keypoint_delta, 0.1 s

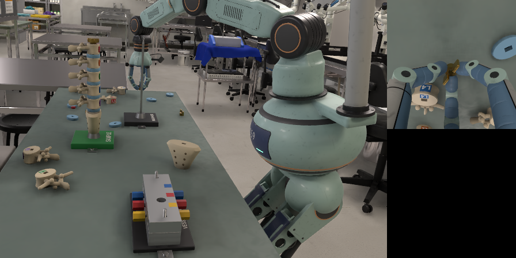R -201 336 1570, 1 100 0, -11 0 -99, 11, tips 0 -15 146, 12 7 146, -10 6 146. Base. Camera 378, 2 31 95, 100 -8 0

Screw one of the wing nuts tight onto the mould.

R506455487498500489501500511t500506497i494495497m507495496 B500500500
